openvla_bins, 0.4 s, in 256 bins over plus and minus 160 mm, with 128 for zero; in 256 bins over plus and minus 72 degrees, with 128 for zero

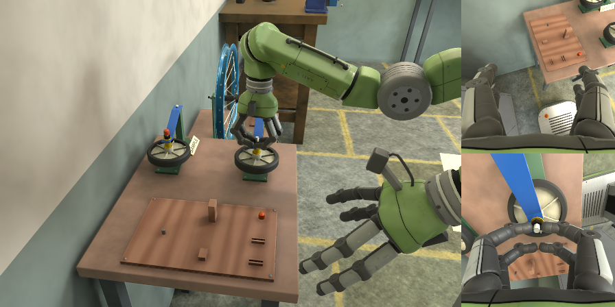R 62 -18 877, -2 87 50, 92 21 -33, 11, tips 18 -15 130, 18 12 130, -18 8 128, -18 -9 128. L 141 119 490, -65 43 63, 44 -47 77, 126, tips 18 74 147, 18 -74 147, -18 -74 147, -18 74 147. Base. Camera 1333, -1 -83 -56

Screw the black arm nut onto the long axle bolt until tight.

121 123 135 129 197 175 0 128 129 128 128 126 127 128 126 128 128 129 128 128 128 128 128 128 128 255 128 128 128 128 128 128 128 128 128 128 128 128 128 128 128
